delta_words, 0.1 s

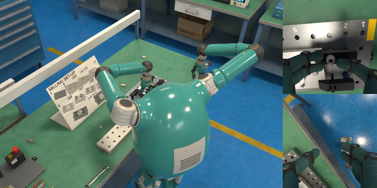R 376 1153 1447, -1 100 1, 45 1 -89, 42, tips 0 -30 146, 12 28 146, -12 29 147. L 43 1238 1393, 0 100 0, -67 0 -74, 22, tips 0 20 129, 12 -19 131, -12 -19 131. Base. Camera 1311, 1 66 75, 100 -1 0

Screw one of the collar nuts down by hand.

R right 0 close 1t500501500i500500500m500501500 L right 1 up 5 near 1 ccw 23 open 1t500500500i500500500m500500500 B500500500
